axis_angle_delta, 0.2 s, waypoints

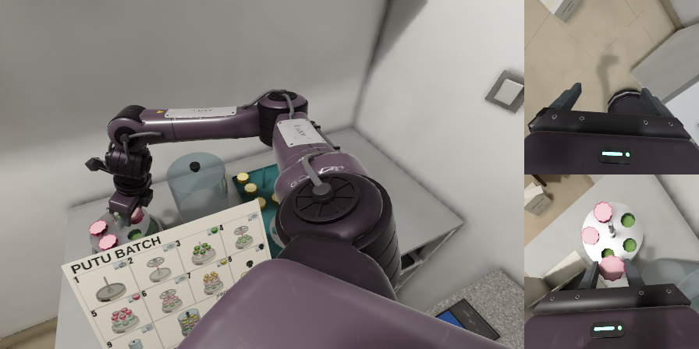R 564 -313 199, 33 8 -94, 25 -97 0, 45. L 557 264 84, 10 0 -99, 0 -100 0, 110. Base. Head -66 45. Camera 90 -76 749, 28 -65 -70, -92 -40 0

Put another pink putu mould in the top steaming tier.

right position: 1.5 1.5 -3.7; rotation: -0.26 -0.05 0.97 0.7; gripper: 3.9
left position: 0.0 0.0 0.0
base: 0.0 0.0 0.0
